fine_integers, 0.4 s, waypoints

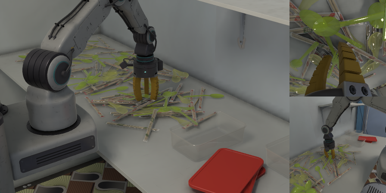R 507 195 17, 0 0 -100, -59 -81 0, 38. Camera -391 -1172 768, 50 76 -41, 83 -56 -3
50699,19504,1715,-29867,9734,-29,3822

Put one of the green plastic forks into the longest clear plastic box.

50647,19533,1682,-29880,9733,-34,2439
